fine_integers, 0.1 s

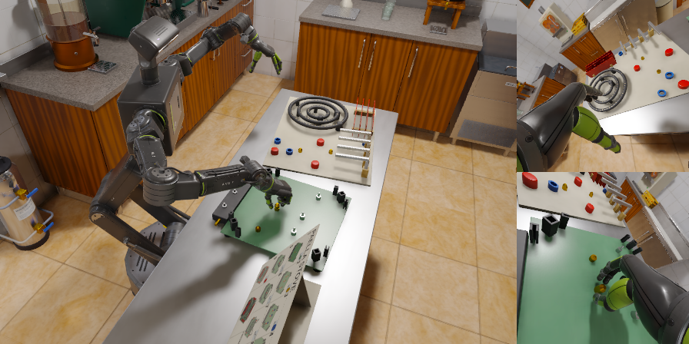R 494 -307 950, 0 0 -100, 87 50 -1, 26, tips 15 26 125, 24 67 125, 6 67 125, -10 40 66, -21 39 60. L 437 275 1169, 0 0 -100, -100 0 0, 96, tips 15 12 123, 21 -106 124, 4 -106 125, -13 -107 122, -28 -104 102. Base. Camera 425 -1293 1948, 0 76 -65, 100 3 3
49404,-30674,95007,-15765,-27158,79,2557,1521,2629,12471,2352,6663,12536,621,6709,12503,-995,3996,6575,-2148,3882,5982,43699,27510,116858,-22194,22204,-29,9600,1503,1195,12310,2111,-10564,12424,402,-10617,12530,-1256,-10691,12153,-2815,-10435,10223,0,0,0

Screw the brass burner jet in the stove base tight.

49460,-30772,94978,-13343,-28442,-50,2544,1521,2648,12469,2343,6639,12491,620,6697,12501,-999,3984,6511,-2122,3884,5998,43724,27480,116830,-22193,22194,-10,9600,1500,1195,12310,2112,-10563,12425,402,-10616,12531,-1257,-10692,12153,-2816,-10435,10224,0,-12,-2
